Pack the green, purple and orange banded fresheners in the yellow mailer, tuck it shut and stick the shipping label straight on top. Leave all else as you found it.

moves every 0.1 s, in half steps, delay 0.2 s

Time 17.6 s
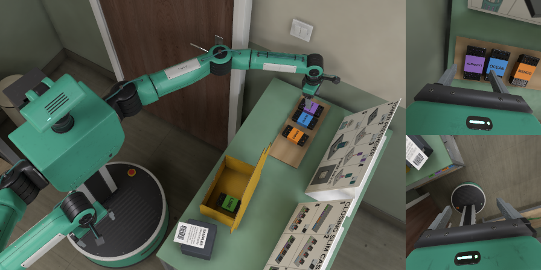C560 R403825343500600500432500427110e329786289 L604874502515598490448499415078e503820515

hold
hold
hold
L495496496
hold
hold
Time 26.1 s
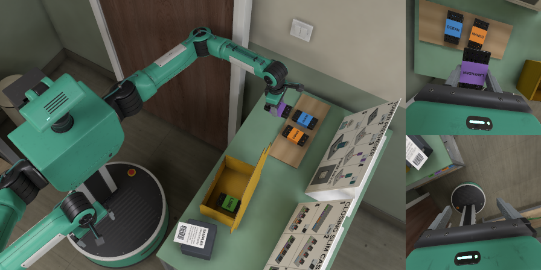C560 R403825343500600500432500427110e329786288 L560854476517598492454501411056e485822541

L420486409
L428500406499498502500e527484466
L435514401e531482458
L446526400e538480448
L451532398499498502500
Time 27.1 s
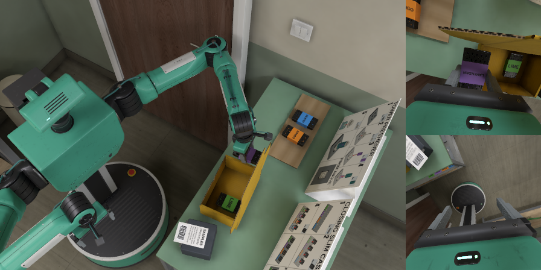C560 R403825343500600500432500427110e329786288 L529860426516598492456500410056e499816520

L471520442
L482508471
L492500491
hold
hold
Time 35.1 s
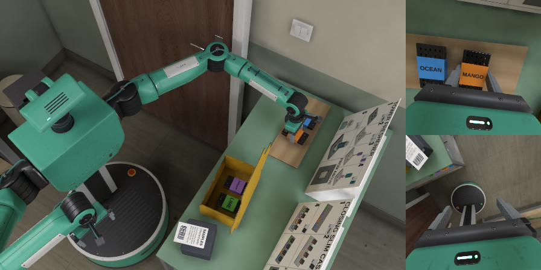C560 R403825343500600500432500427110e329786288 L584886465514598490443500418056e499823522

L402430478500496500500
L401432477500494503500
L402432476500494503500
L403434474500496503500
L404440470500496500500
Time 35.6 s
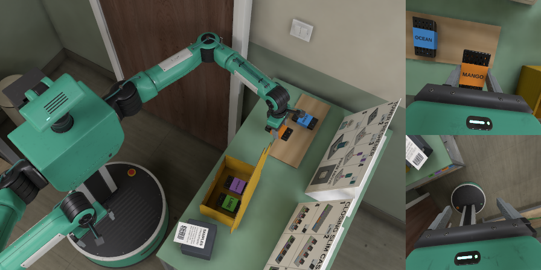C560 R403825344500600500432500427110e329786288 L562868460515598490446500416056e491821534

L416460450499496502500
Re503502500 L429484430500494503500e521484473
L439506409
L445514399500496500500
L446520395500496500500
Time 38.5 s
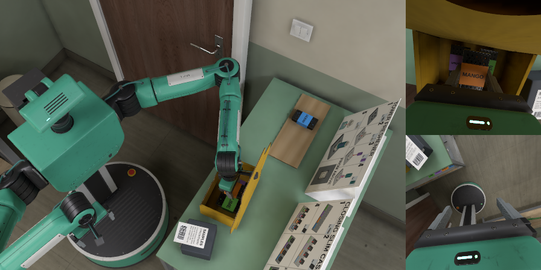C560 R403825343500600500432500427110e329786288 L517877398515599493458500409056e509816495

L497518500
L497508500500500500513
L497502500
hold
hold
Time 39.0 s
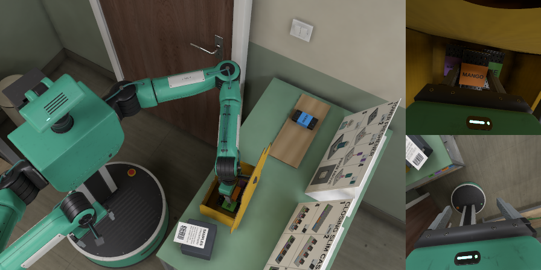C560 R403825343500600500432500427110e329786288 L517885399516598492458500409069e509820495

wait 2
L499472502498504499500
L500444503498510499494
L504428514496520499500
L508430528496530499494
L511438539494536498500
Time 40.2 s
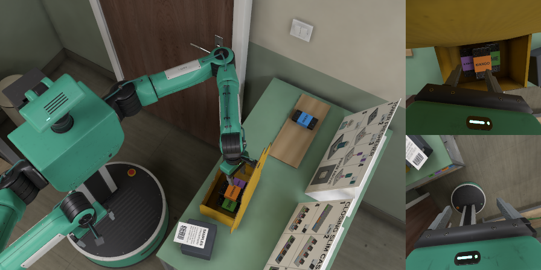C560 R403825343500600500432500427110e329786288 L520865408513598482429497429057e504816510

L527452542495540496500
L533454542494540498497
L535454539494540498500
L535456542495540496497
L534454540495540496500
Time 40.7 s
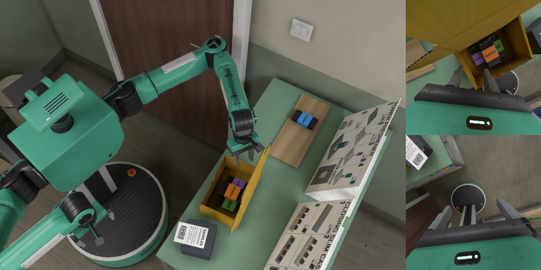C560 R403825343500600500432500427110e329786288 L527852420507596474409495460048e498816522

L534454540494540498497
L534454537494540498500
L535456539495540496500
L535458539495540496500
L536464534494540498500e505490491
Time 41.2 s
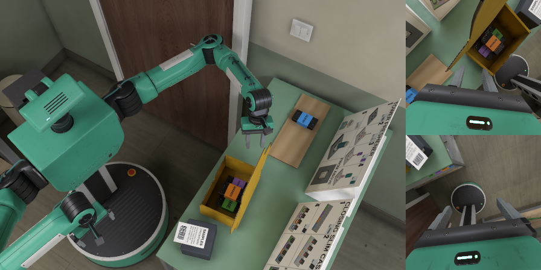C560 R403825344500600500432500427110e329786288 L536841430498595468400496495042e496817527

L544480517494540498500e514486475
L549498498495538496500
L543512484497532497500
L531514482497526497500
L514510491
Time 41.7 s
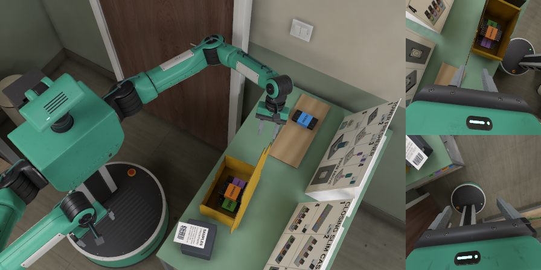C560 R403825344500600500432500427110e329786288 L547835436487593465405499531042e498814523

L501502498500504497500
hold
hold
L498498499500500500500
hold
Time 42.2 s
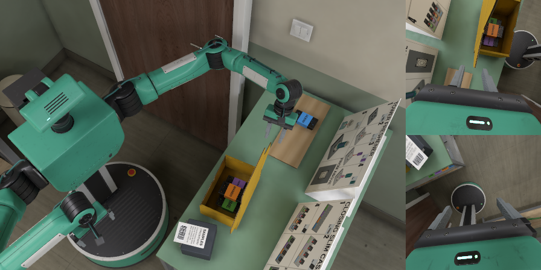C560 R403825344500600500432500427110e329786288 L552837434484593466409500543042e500814518

L500496494 B499500501
L502496483500502500500 B497499505
L505496467500504500500 B494498510
L510498453500506500500 B492496514
L515496444498508499500 B490496517
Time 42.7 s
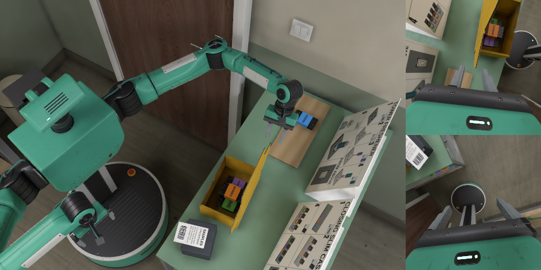C560 R403825344500600500432500426110e329786289 L552837434484593466409500543042e500814518

L518498436498508499500 B488495519
L518498436501508498500e522486435 B488495520
L514498441501506498500e522484435 B489495519
L512496450500506500500e517488444 B491497516
L509500463500504500500 B493498512
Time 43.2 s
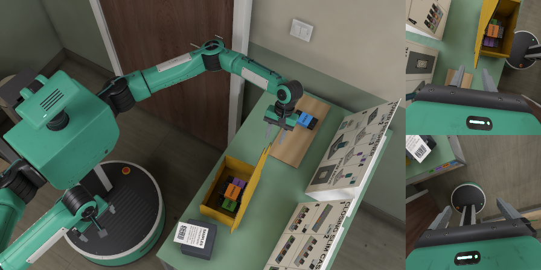C560 R403825349500600500437500422110e333785289 L552837434483593466410500543042e496811514

L506498478 B496498507
L501498493
hold
hold
hold
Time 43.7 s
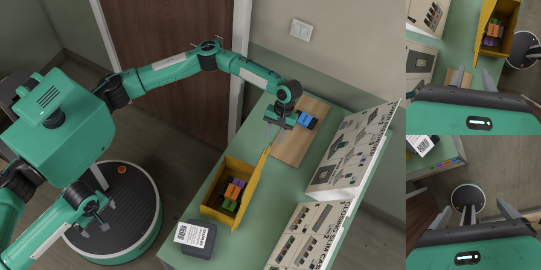C560 R403825352500600500440500420110e336786289 L552837434484593466409500542042e493810512

hold
hold
R500500503503500500500
R503500508507502498500
R508500518510504498500
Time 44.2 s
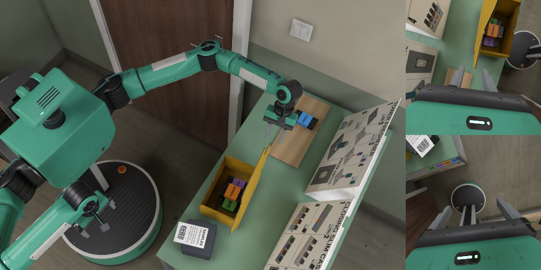C560 R403825352500600500440500420110e336786289 L552837434484593466409500542042e493810512

R513500527515506498500
R518500534521508497500e511506499
R523500541527510494500e511510499
R527496548531512495500e513510498
R532492555535514496500e518514497
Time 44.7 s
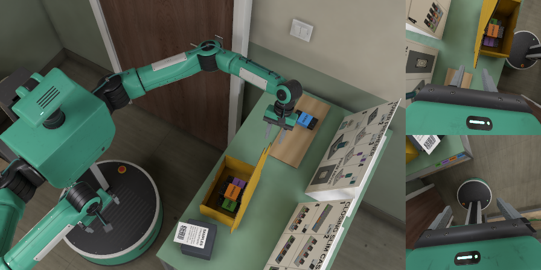C560 R407825357501599511437509423110e338787289 L552837434484593466409500542042e493810512

R541486560541518496500e521518497
R545480564546520495500e521520497
R551470566551524497500e521522497
R556460567554528499500e524524497
R564452564560530502500e527528497
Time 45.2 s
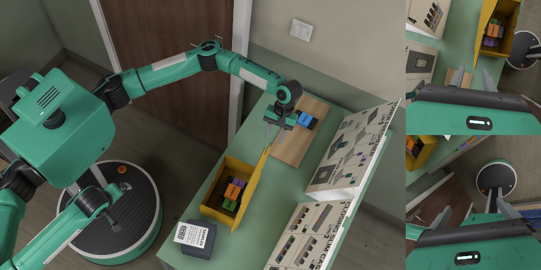C560 R417823372509590542428535440110e342790289 L552837434484593466409500542042e493810512

R572442557564534503500e527530497
R580434546567538505500e527532497
R587426534570540508500e530538497
R596422518575544512500e533540499
R603420500576546516500e530538499
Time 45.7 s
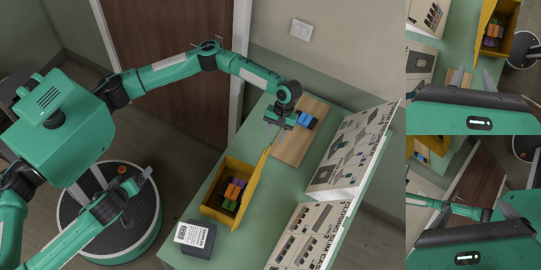C560 R435810387524558578415552487110e349796288 L552837434484593466409500542042e493810512

R609422478578548517500e531540501
R617428454581552520500e533544502
R621440431582554524500e533550502
R624452406585554527500e531548504
R625468384587558528500
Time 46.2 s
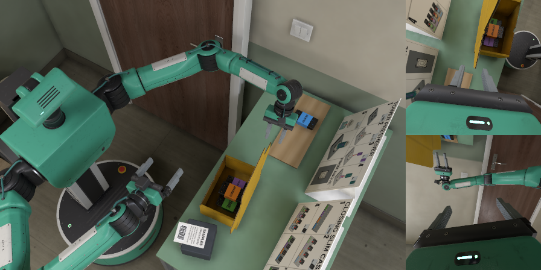C560 R463791386554508584418525551110e356804289 L552837434484593466409500542042e493810512

R624488361587560531500
R620510344589562535500e542546513
R612536335588562539500e548542518
R596560345582560543500e548536521
R577578363574554546500e548524524
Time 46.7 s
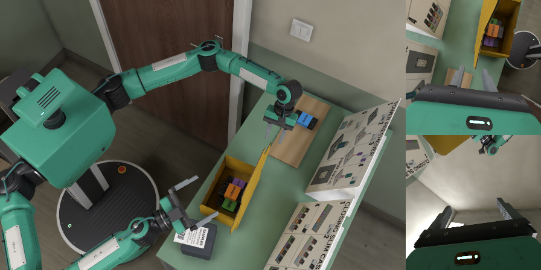C560 R496785355590479538457452577110e365814291 L552837434484593466409500542042e493810512

R556590390567546548500e547518525
R539600412563540550500e544514525 Le502500491
R524606436560534553500e543510527 Le502498491
R511604457557528553500e539506526
R497598476557522553500e537506527 Le505506491
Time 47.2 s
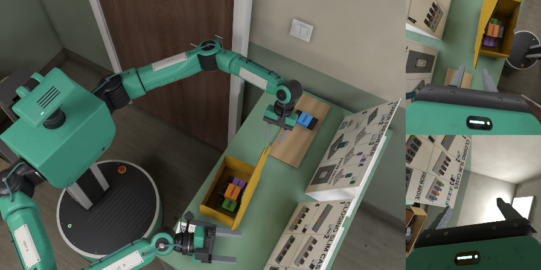C560 R515806323599513489516408536110e376820296 L552837434484593466409500542042e493809513

R484588494556516551500
R475578507554512550500
R470560519551508545500
R466542526551504539500e521498516 Le502498491
R464526532551500536500e518494513 Le502498491
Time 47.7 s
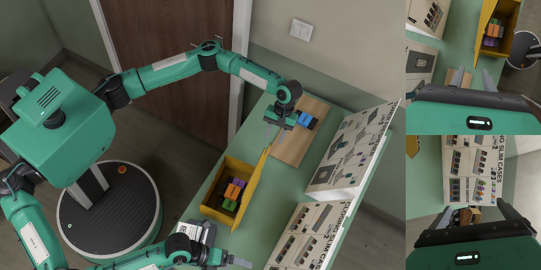C560 R515831318578562491560422483110e384822301 L552837434484593466409500542042e493810513

R463510534548498534500e518496516
R463500537546496529500e515496513
R464492535543494527500e514496512 Le502498491
R465484534540492521500e512496511
R467482532537492519500e512502511
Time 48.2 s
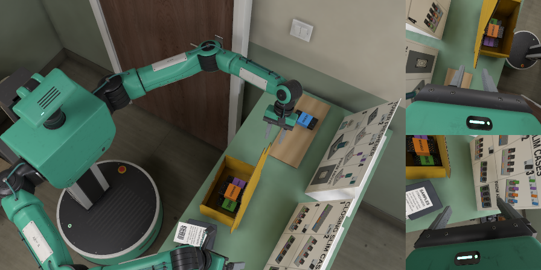C560 R506838326554581523580459456110e387821304 L552837434484593466409500542042e493810512

R471476528534492516500e512496511
R473476525529492515500
R474476520525492511500
R477478517520492507500
R481480513516494506500e508496507
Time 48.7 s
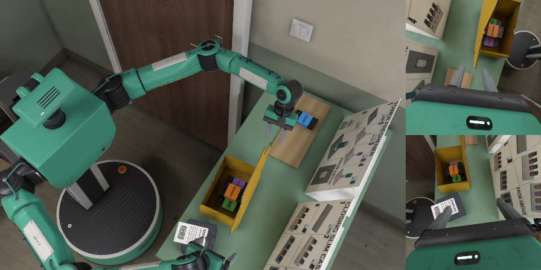C560 R499834333538577551588488453110e389820305 L552837434484593466409500542042e493809513

R486484509513494506500e508490509
R489488506509496502500e510494506
R493492505504498501500
hold
hold
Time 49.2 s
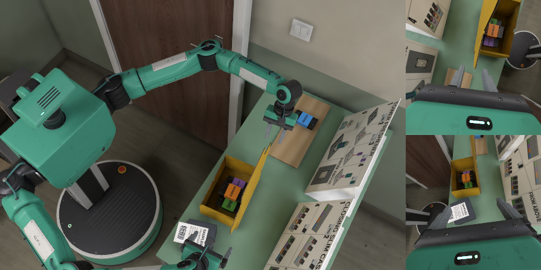C560 R495830337530571563590500457110e389819306 L552837434484593466409500542042e493809513

hold
hold
R496498499
R493498499
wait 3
R509508508500500500460
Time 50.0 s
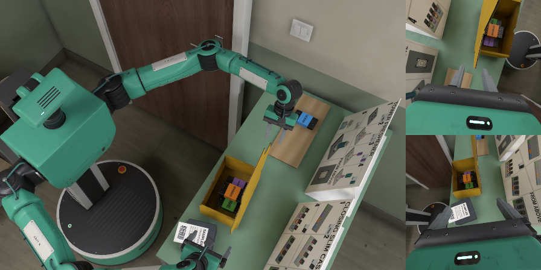C560 R495829337530571564590500457110e389820306 L552837434484593466409500542042e493809513

R525522514500500500460
R546542524500500500460
R559552527500500500460
R553546525
R538530517
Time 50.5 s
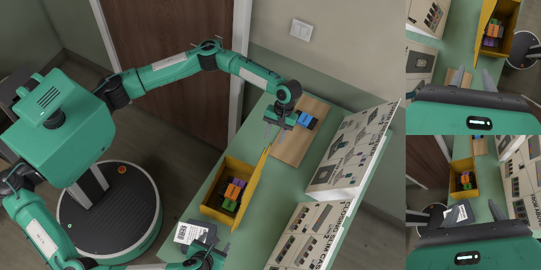C560 R500834339530571564591500457069e394821310 L552837434484593466409500542042e493809513

R515512508
R502502501
hold
hold
R495516514498500499490 L495512496500500500487
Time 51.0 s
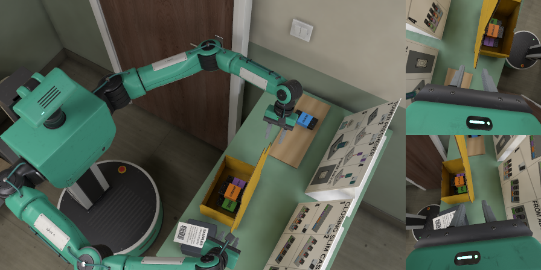C560 R509841343529571564591501458040e402822319 L552837434484593466409500542042e493809513

R495534530498500499481 L492526491500500500478
R503546540 L489540485
R510546543e512522516 L488546484
R513542540 L488540487
R509530529 L491528492
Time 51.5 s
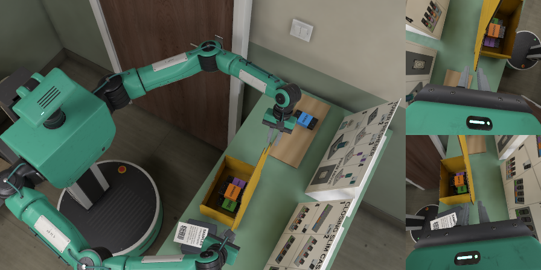C560 R510847348530571564591500458021e401827318 L551842432484593466409500542020e493811513

R502514515 L494512495
hold
L496496499
R496498499501500498479 L496496499498500499480
hold
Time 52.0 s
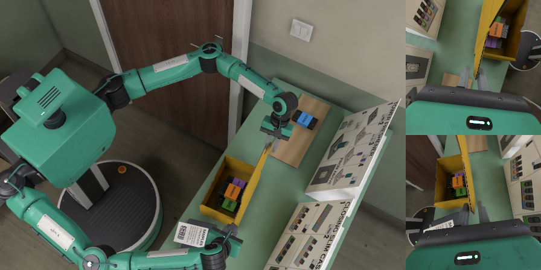C560 R512854355530571564591500458021e403830320 L550849430484593466409500542020e493814513

hold
hold
hold
hold
R493498502500508500500 L494498500500494500500
R489498504500516500500 L490498502500484500500
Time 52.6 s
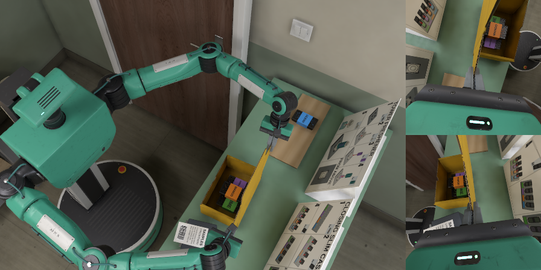C560 R512854354530571564591500458002e403830320 L550849430484593466410500543002e493814514

R483498507500526500500 L483498504500474500500
R481498510500534500500 L478498504500464500500
R478498513502538501500 L476498503500460500500
R480498514502540501500 L476498503502460501500
R483498517502540501500e470486471 L476498500502460501500
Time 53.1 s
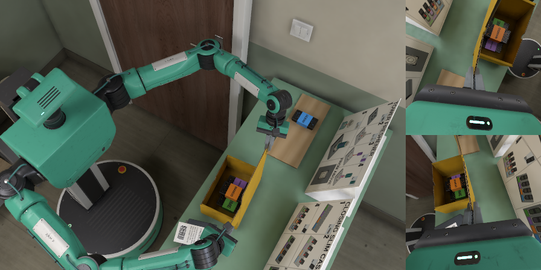C560 R510854356541571557581500442002e396833312 L547849431491593463404501526002e491815519

R483498517502540501500 L476498500502460501500
R484498518502538501500 L474498499502460501500e491490516
R486498519500538503500 L474498496500460500500
R487498521500540503500 L474498496500460500500
R489500522500540503500 L476498495502460501500
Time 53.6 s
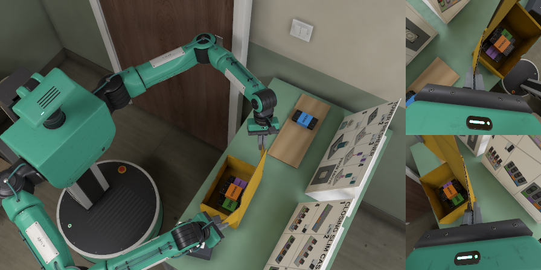C560 R506854360560570539555500416002e387829304 L542849431504593462401500490002e488814527

R490500521500538503500 L477498493500460503500
R492500522500538503500 L477498490499460502500
R493500523500540503500 L478498489500460500500
R496502523500540503500 L478498486500460500500
R497502521500540503500 L478498486499462502500
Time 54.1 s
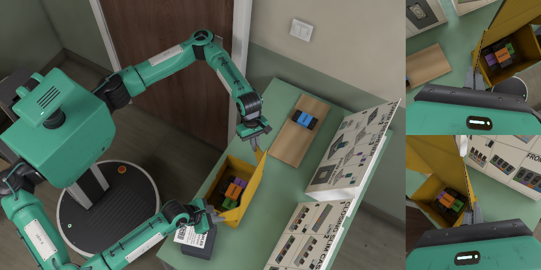C560 R504854365570570515521500402002e388822304 L537849429518593467411500454002e486814530

R499502523500538503500 L479498484500462503500
R502502523502538504500 L482498484500460503500
R502504523503538503500e543490548 L483500483499460502500e511484475
R502506523500540500500 L482500481498460499500e511486475
R502508523500538497500 L480502483497462497500e511492475
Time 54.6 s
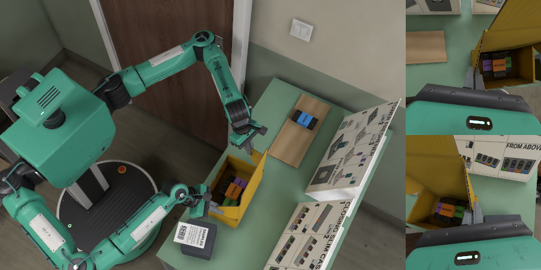C560 R504854370571570489484500401002e396819313 L532849426529593475434500425002e488812527

R497512521498534490500 L479508487492468491500e505498488
R493518520496528483500 L475512492489474485500e500504500
R488524516491516476500 L473518500486482477500
R484528512488508471500 L473524506484492473500
R482532508487500470500 L475526510485500468500
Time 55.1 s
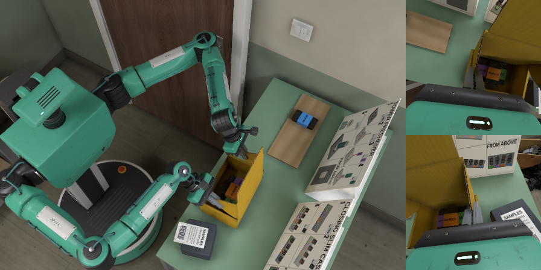C560 R504855376569562463453500412002e405818324 L528851422544588481461500408002e489811524

R482532505485496471500 L478528510488504468500
R482534500482492471500 L480528511488508468500
R483534498484490473500 L482528511491512468500
R487528497487492481500e497516497 L486524509494510476500
R491522498491494489500 L490516505498508485518
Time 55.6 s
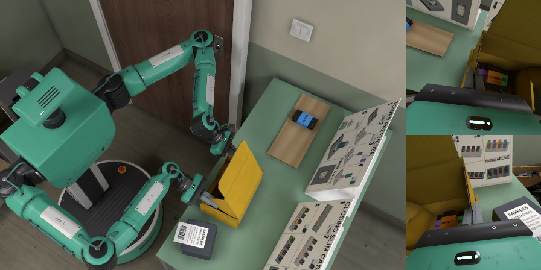C560 R500861378584532456454501411002e406825324 L523857425568567470462498407002e484818534

L494508500
R494510498
L498498499
L497498500500500500500
hold
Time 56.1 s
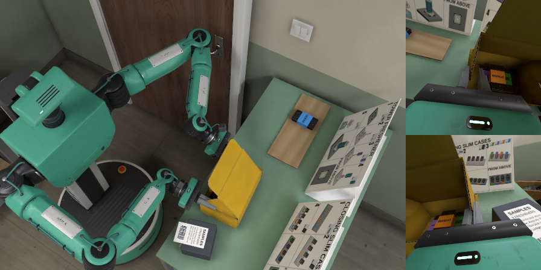C560 R498865378589517459458499409002e405827323 L521861426575556464457500410020e482820538

hold
hold
L481486507506508502507
L464472514510516504514
L453454517517524504500
